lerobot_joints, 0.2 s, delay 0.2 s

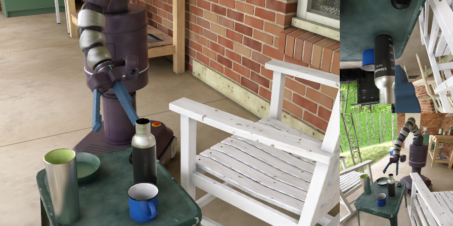R joints 10 18 -34 24 149 17 -138, 602 345 614, 38 64 -67, -87 50 -1, 116. Torso joints 7. Camera 1765 875 1233, -85 -30 -42, -33 95 -1
{"j1.pos": 10.0, "j2.pos": 18.4, "j3.pos": -34.5, "j4.pos": 24.4, "j5.pos": 149.2, "j6.pos": 17.5, "j7.pos": -138.5, "grip.pos": 100, "t1.pos": 6.9}

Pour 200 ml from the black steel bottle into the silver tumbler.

{"j1.pos": 18.6, "j2.pos": 23.6, "j3.pos": -29.2, "j4.pos": 22.0, "j5.pos": 137.8, "j6.pos": 18.2, "j7.pos": -155.4, "grip.pos": 100, "t1.pos": 7.2}
